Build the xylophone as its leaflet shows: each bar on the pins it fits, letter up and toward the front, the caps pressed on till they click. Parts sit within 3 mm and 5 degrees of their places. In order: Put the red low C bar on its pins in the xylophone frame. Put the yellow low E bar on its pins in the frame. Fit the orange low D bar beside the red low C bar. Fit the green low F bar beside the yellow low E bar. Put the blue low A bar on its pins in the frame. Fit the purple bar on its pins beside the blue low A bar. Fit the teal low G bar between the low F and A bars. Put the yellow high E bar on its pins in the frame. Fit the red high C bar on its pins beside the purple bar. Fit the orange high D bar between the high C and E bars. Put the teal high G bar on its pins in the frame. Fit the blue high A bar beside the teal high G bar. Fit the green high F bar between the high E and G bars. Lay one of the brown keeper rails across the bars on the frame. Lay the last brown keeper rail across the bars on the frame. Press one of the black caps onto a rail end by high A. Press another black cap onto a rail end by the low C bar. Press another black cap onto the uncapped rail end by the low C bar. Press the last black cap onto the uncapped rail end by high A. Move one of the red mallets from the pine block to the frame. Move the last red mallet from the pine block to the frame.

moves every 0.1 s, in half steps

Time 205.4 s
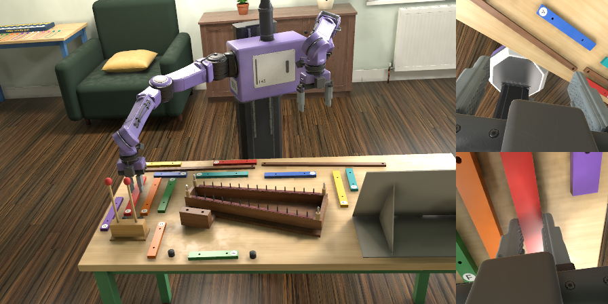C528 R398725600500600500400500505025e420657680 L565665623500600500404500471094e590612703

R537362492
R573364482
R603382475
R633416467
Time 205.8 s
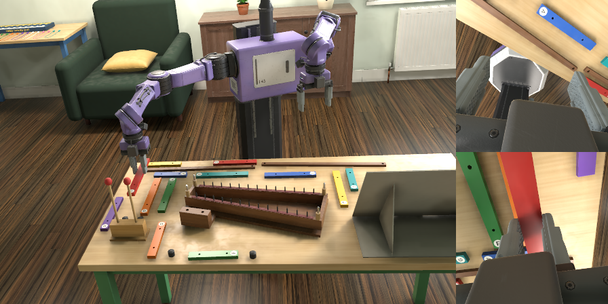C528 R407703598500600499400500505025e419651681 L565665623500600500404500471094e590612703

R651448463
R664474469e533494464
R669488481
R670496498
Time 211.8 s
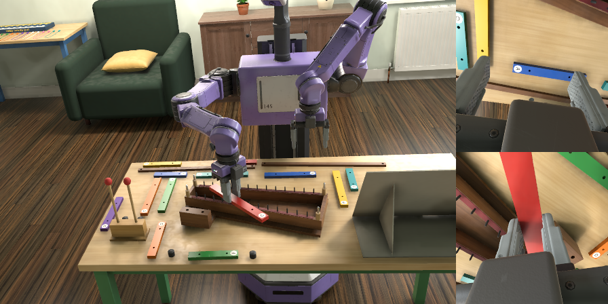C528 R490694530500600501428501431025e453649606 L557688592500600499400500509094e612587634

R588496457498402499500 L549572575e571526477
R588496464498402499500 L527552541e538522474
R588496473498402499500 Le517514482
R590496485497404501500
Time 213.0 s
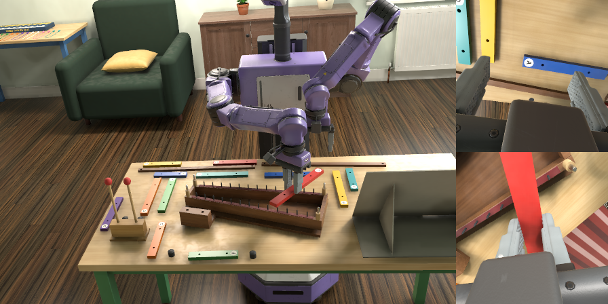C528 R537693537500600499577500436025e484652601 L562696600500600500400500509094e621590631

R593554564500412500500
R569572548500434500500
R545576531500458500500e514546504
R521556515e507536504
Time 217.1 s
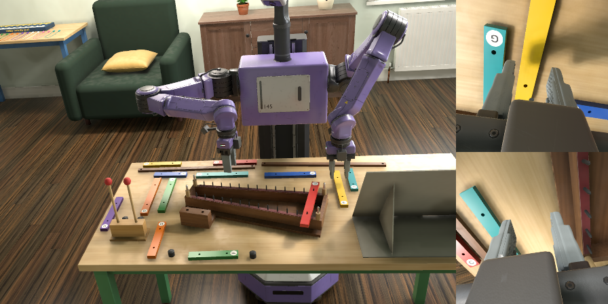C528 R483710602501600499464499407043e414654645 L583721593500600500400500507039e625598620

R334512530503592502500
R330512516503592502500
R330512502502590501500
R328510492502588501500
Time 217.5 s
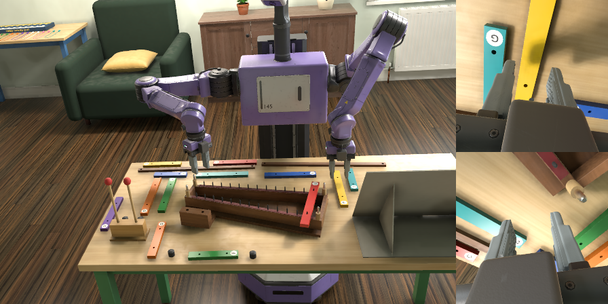C528 R455712605501600500422500437043e408654672 L583721593500600500400500507039e625598620

R327510487502586501500
R328512485501584503500
R329516483501584503500
R338524484501580503500
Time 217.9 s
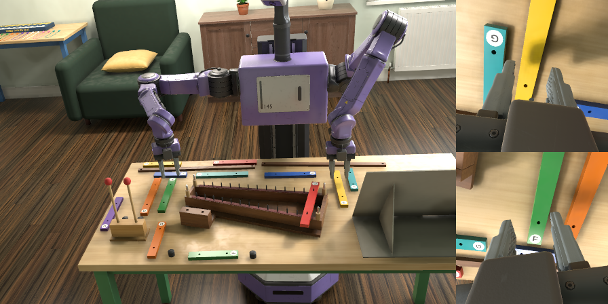C528 R428714602501600500402501480043e409654683 L583721593500600500400500507039e625598620

R368536488501566503500
R405546493499548502500
R445538495499526502500
R473522498499512502500
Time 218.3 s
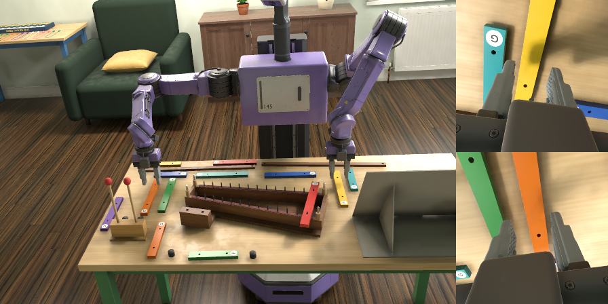C528 R412720601501600500400501507043e409655684 L583721593500600500400500507039e625598620

hold
hold
R500500500
hold
R500510500 L500510500
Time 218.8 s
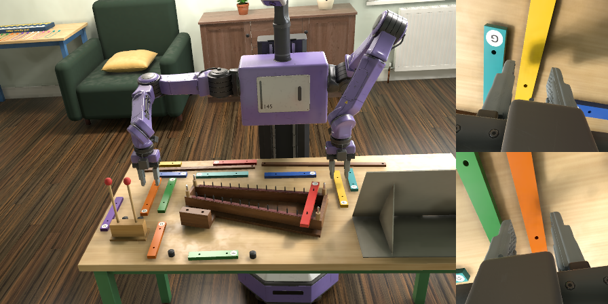C528 R412721601500600500400500507043e409655684 L583721593500600500400500507039e625598620

R502528501 L503526499
R502544501 L503542499
R503550499 L503548499
R501540498 L500540500
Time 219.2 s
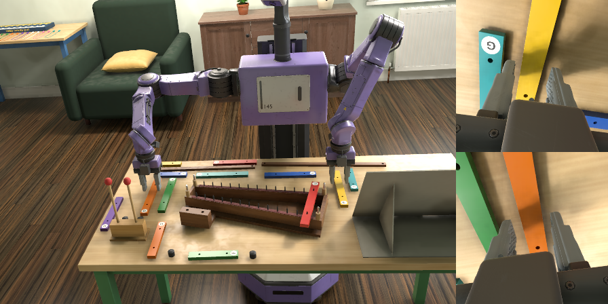C528 R412727601500600500400500507043e409655683 L583727593500600500400500507039e621600616

R500524500 L500524500
R499510502498500499474 L500508500500500500477
R501502503 L502502501
hold
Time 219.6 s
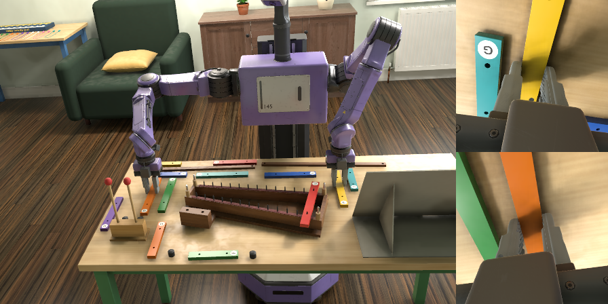C528 R412729601500600500400500507025e409655683 L583729593500600500400500507025e619601614

hold
R502480497
R503448495500498500500
R518412478500486500500
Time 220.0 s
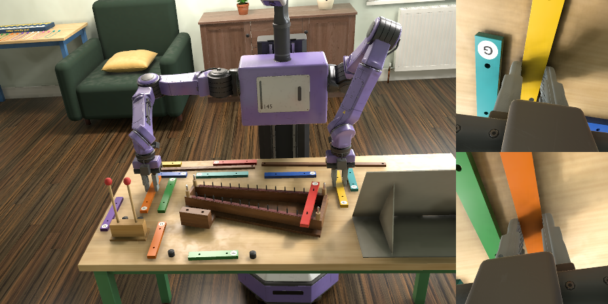C528 R412725600500600500400500507025e409655683 L583729593500600500400500507025e618601614

R537392452500468500500
R563396421500448500500
R582418395500432500500
R595448377500422500500
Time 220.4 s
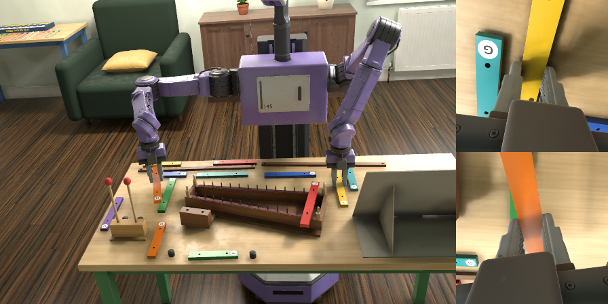C528 R422709588501600500403501477025e408654673 L583729593500600500400500507025e619601614

R602470370499416502500e520496352 Le500500500
R607482368499412502500e533500353
R611490370497410501500e545506352
R617492376498408499500e560506359 Le507502500
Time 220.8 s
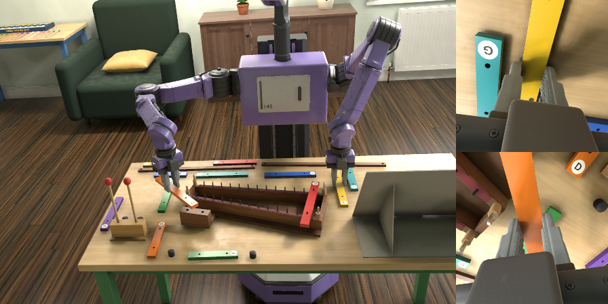C528 R439706566500600501426500433025e412653648 L583729593500600500400500507025e618601614

R624492383498408499500e571506368
R632492397498404499500e579508377
R641490409497404501500e585508390
R649490427497402501500e589512404
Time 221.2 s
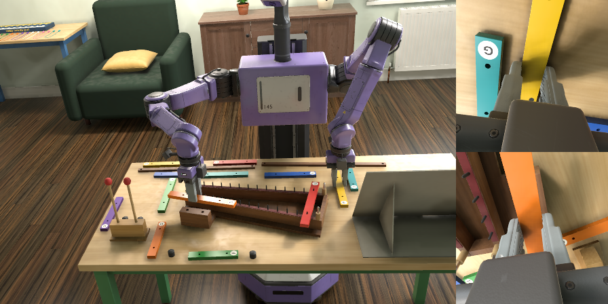C528 R461704549500600501472501404025e425654627 L583729593500600500400500507025e619602614

R656492443498402499500e593512413
R662492461498402499500e590510425 Le501500498
R665494476498404499500e590510437
R669492492498406499500e590510446
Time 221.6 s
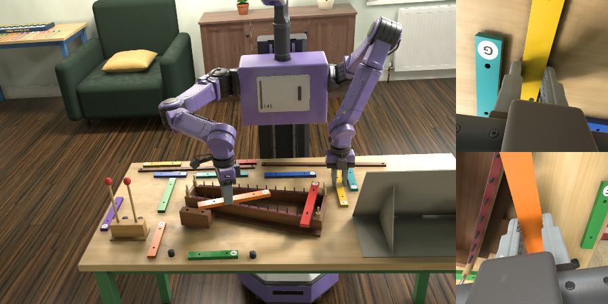C528 R488703542500600501527501404025e440656613 L583729593500600500400500507025e619601614

R670490507498408499500e591508451
R669492516498410499500e595510456
R669494520498412499500e601512462
R668498522499412497500e611514465
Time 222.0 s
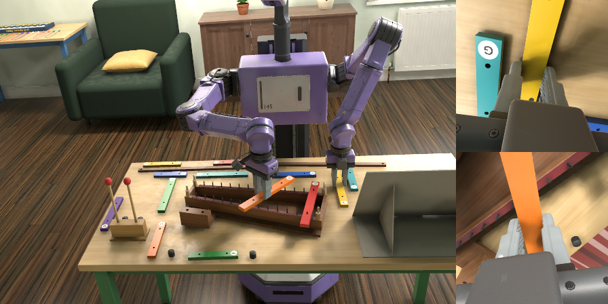C528 R516702544499600500572500430025e456657605 L583729593500600500400500507025e619602614

R667508524499414497500e616516473
R646522520498424499500e605518483
R609542515498444499500e584528491
R567544509498466499500
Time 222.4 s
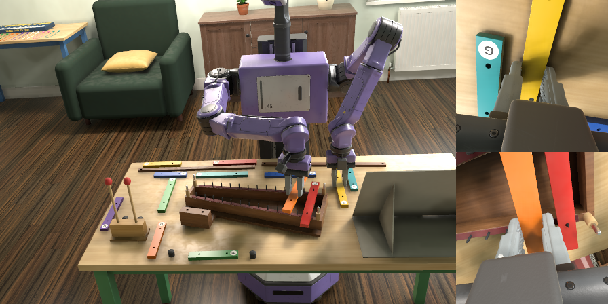C528 R539706547499600500594501465025e474660601 L583729593500600500400500507025e619602614

R530532504
R509514501498494499500
R502504501500498500500
hold
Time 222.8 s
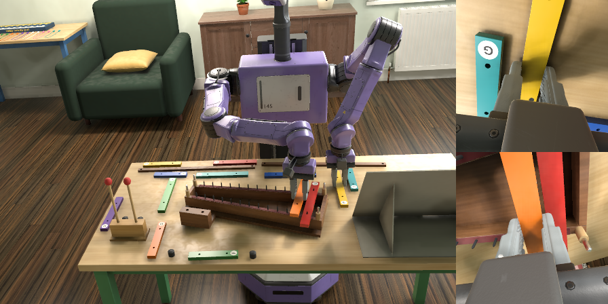C528 R541709547500600500595500469025e477662601 L583729593500600500400500507025e619601614

hold
R497504501
R497510501
R497526501
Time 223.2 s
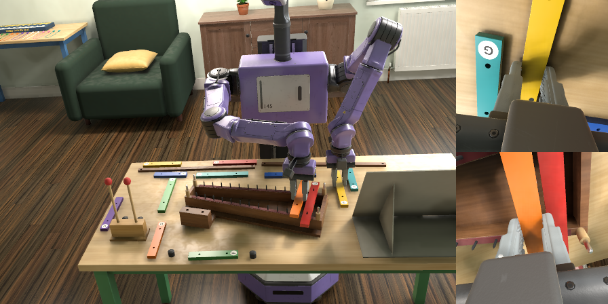C528 R541710547500600500595500469025e477663601 L583729593500600500400500507025e619602614

R499540502
R499536502
hold
hold
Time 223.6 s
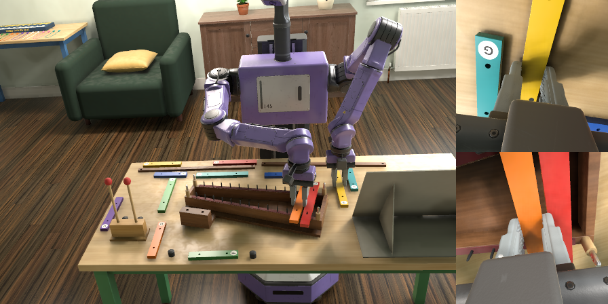C528 R541715547500600500595500469025e477665602 L583729593500600500400500507025e619601614

hold
hold
R500500500500500500513
hold
hold
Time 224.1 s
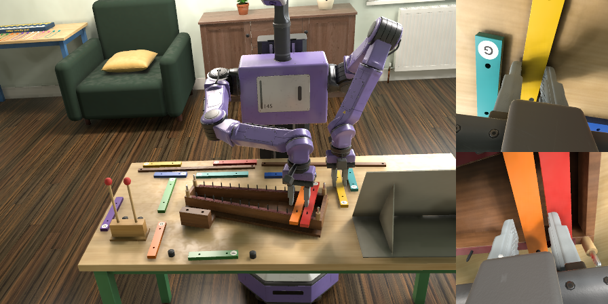C528 R541715547500600500595500469038e477665602 L583729593500600500400500507025e619602614

hold
R496484507500504500500e494498499 L500480500
R490456517500510500500e478482499 L500448500500502500500
R472438544500530500505e443472502 L498406496500504500500
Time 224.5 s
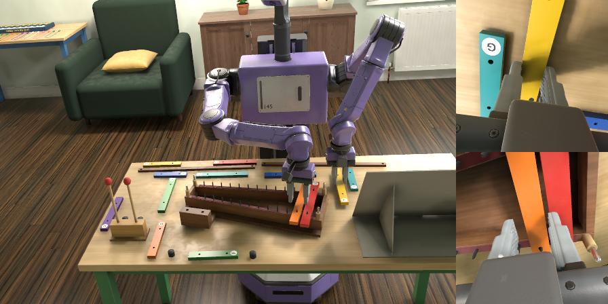C528 R540711549500600500594500466038e476665602 L583725592500600500400500508025e621600616

R445440582500554500500e399462510 L497370494500510500500
R423460615500576500500e368464524 L494350487500522500500
R409484635503590499500e354462540 L489342475500538500500
R405502642504596500500e361462551 L486354461501556498500
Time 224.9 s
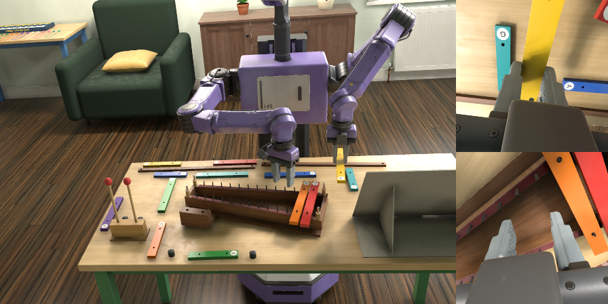C528 R528705567501600498572498431043e457659605 L582701590500600499402500522025e634596630

R404512643504596500500e369466562 L483380446501572498500
R401514637504596500500e374470572 L479414437501584498500
R395514628504598500500e382476586 L479448430500592500500
R387514614504598500500e390478598 L475478428500596500500
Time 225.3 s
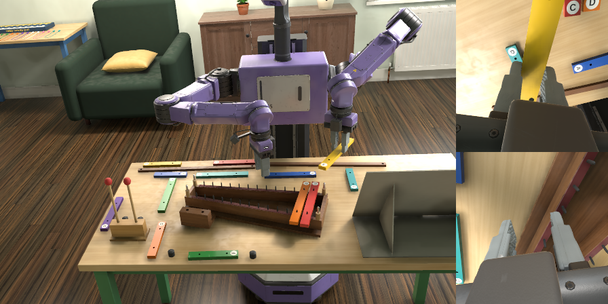C528 R512707589501600498525498403043e435654616 L579687580500600500423500564025e639600630

R381514600504598500500e392482613 L475500428500596500500
R374514584504598500500e396492629 L473512431500596500500
R368514567504600500500 L471516434500596500500
R360514550503600502500 L467518441500596500500
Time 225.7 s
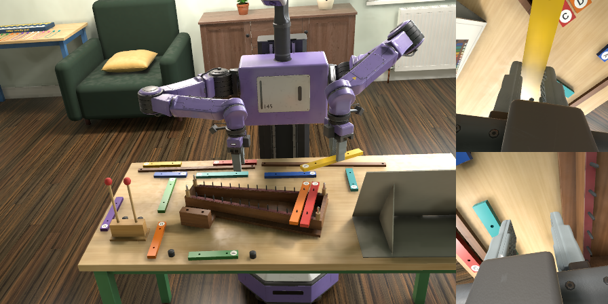C528 R491709602501600499470500405043e418652637 L574688568500600501469499595025e638607618

R353516534503600502500 L462518446497596501500
R344516517502598501500 L458518450497596501500e476548446
R338514503502598501500 L455518455497596501500e473550447
R332514490502596501500 L450520459499596502500
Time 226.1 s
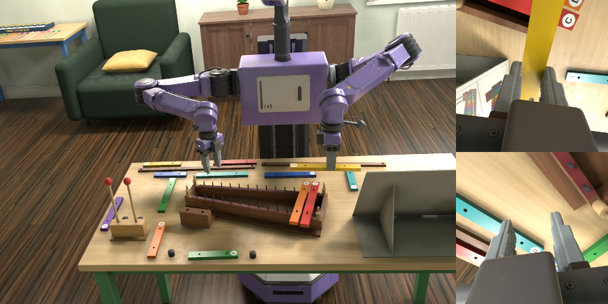C528 R466712605501600499424500436043e409653663 L567691560501600500524500597025e633614609

R330514481502596501500 L445520463499596502500
R329518479502596501500 L441520470500596500500
R331522480502596501500 L436518474500596500500
R351532482501584503500 L433518479499596502500e453544461
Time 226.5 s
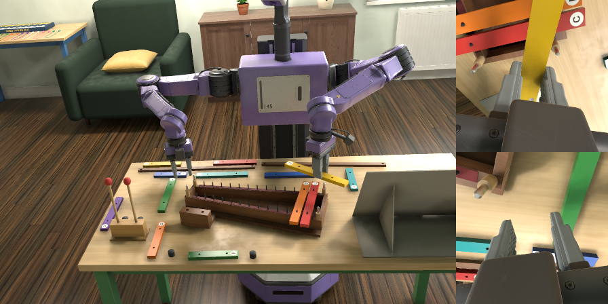C528 R439714601501600500401501484043e408655679 L558694555501600500571499570025e626621601

R385546486501564503500 L428518484499596502500e452546463
R428546493501540503500 L426520487499596502500e450546466
R463530497 L426522487499596502500e445546468
R485514498499508502500 L425528489499594502500e443548471
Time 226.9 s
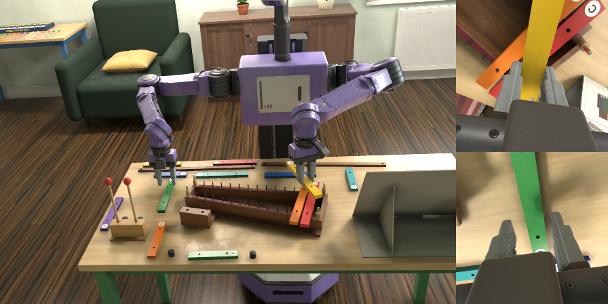C528 R427721600500600501400500507043e408655681 L545698552500600500598500522025e618629595

L425534489499594502500e442556473
L433546491499584502500
L447558492497568501500
L465554496497546501500
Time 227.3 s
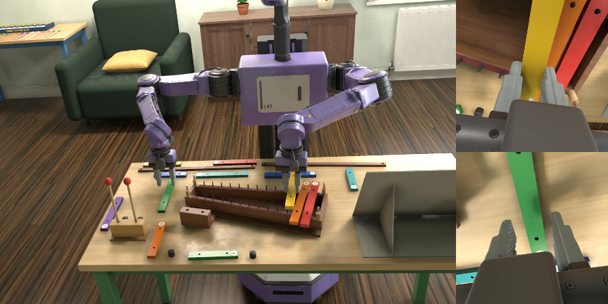C528 R427721600500600500400500508043e408655681 L535706551500600500597500476025e608638591

L482536499
hold
L500504500500502500500
L500500500
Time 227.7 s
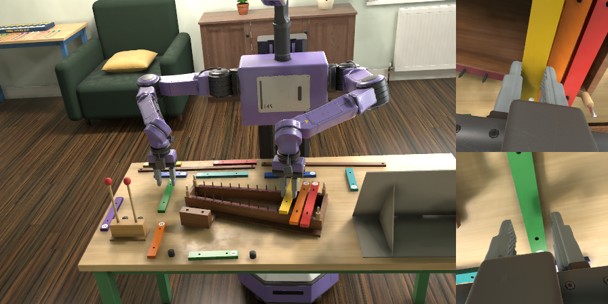C528 R427721600500600500400500508043e408655681 L534709551500600499595500469025e607641591

hold
hold
R500518500 L501500498
R502534501 L504502498
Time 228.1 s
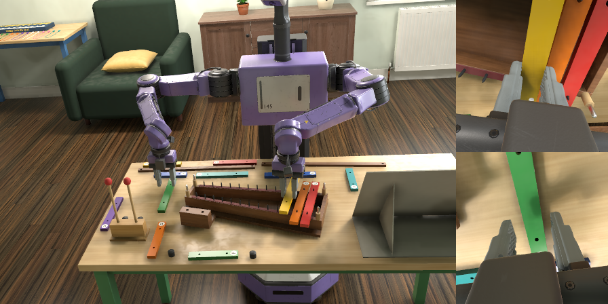C528 R427722600500600500400500508043e408655681 L534709551500600500595500469025e606641591

R502546501 L502512497
R500546500 L501524498
R500532500 L500532500
L502532501
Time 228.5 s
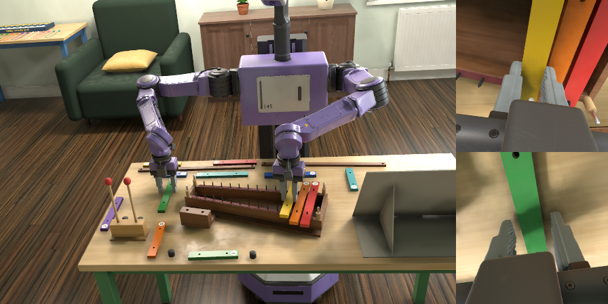C528 R427729600500600500400500508043e408656680 L534713550500600500595500469025e606642590

L502524501
hold
hold
R500500500500502500474 L500500500
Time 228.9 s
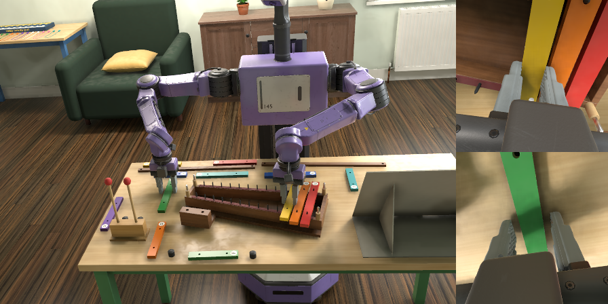C528 R427730600500600500400500508043e408656680 L534715550500600500595500469025e606643590

hold
hold
hold
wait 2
R500498500500500500490 L500500500502500501513
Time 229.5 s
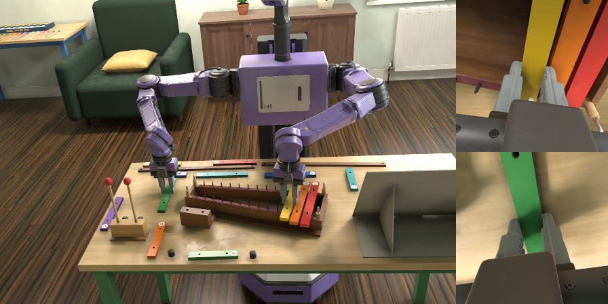C528 R427730600500600500400500509025e408656680 L534715550500600500595500469025e606643590

hold
hold
hold
R500480500 L506486506
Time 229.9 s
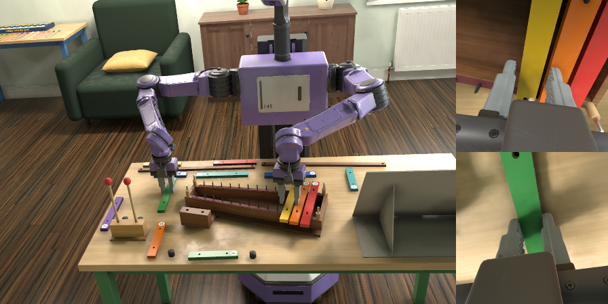C528 R427729600500600500400500509025e408656680 L534715550500600500595500469038e606644590

R503448499 L516460516e523478504
R510406492 L539438537e556462512
R523372481 L567428560e589452522
R546360465500502500500 L591428581e614450535
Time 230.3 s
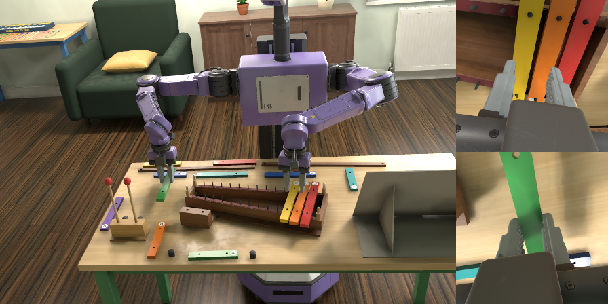C528 R429714598500600500400500509025e408655680 L541706557499600500595500469038e614639592

R570368444500504500500 L605432594
R594394423502506501500 L607434598
R611426405502508501500 L608436600
R624456399500508500500e527476351 L608436600
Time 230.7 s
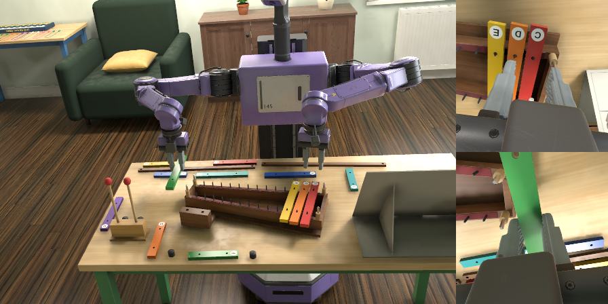C528 R443698585500600501401500513025e409651664 L558694572499600499595501469038e634631601

R633476400498510499500e539482354 L608436600
R642488407498510499500 L599442593e598492583
R649492416498510499500 L582452578
R656496427498510499500 L558468555
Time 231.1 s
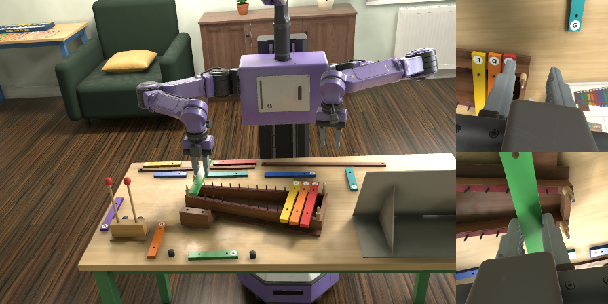C528 R467695570499600501402499518025e416648640 L574685587499600499595501469038e652628614

R661494439498510499500 L531480530
R665494455498510499500
R668494471498510499500e594478407
R670498484498510499500e598484416
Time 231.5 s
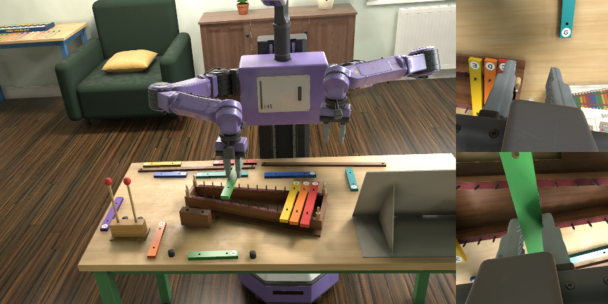C528 R493694562499600501403499524025e431643621 L576683589500600500595500469038e655628618

R671504493499510497500e602488425
R668520499499510497500e608496431 L502500501
R660544501498508499500e610510439
R632566501498506499500e593526452
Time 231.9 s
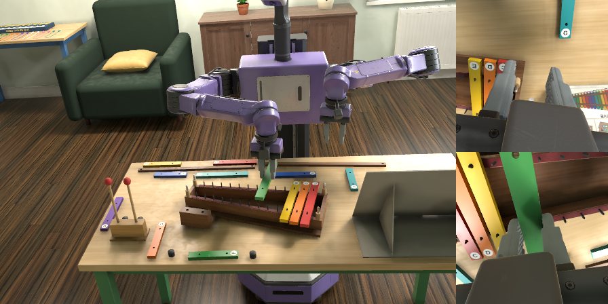C528 R521698562499600501404499529025e449642609 L577683589500600500595500469038e655628618

R590580501e562538469
R548570501
R518546501 L497500501
R504522500498502499500
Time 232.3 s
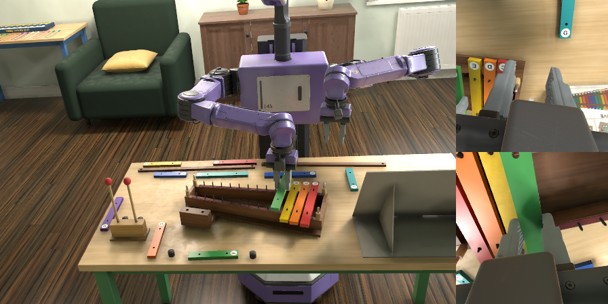C528 R529708562500600500405500530025e458647605 L576684589500600500595500469038e655628618

hold
hold
hold
R498500499
R497502498
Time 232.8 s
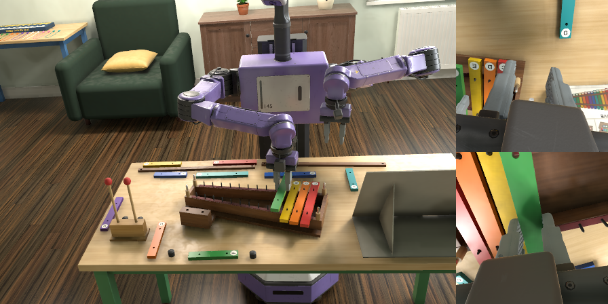C528 R529709562500600500405500531025e458648605 L576684589500600500595500469038e655628618

R497512498501500498500
R498524499
R498532499
R500532500
